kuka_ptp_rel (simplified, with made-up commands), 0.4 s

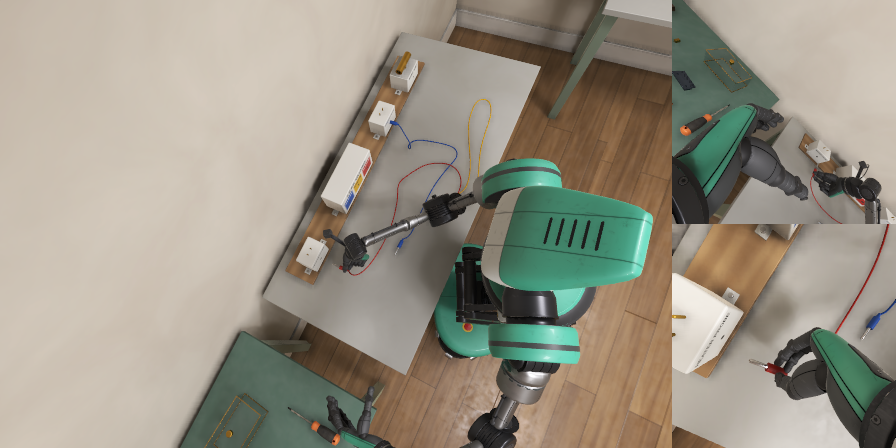R joints 43 0 -29 86 16 -108 149, 563 -17 71, 40 57 -72, -26 -68 -68, 6, tips 14 40 123, 24 61 126, 6 60 124, -10 43 56, -22 42 51. L joints 22 49 31 107 89 -86 61, 478 362 360, 21 -91 -36, -92 -31 25, 96, tips 15 12 123, 21 -106 124, 4 -106 125, -13 -107 122, -28 -104 102. Torso joints 253. Base. Camera 312 214 1402, 21 -28 -94, -98 -6 -20

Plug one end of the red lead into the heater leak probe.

R: PTP_REL {A1 7.75, A2 2.56, A3 1.33, A4 -15.35, A5 13.58, A6 5.80, A7 1.16}
R: GRIP(0.0)
L: PTP_REL {A1 -0.34, A2 -0.23, A3 0.16, A4 0.07, A5 -0.10, A6 0.02, A7 -0.20}
SET_torso({t1 1.7})
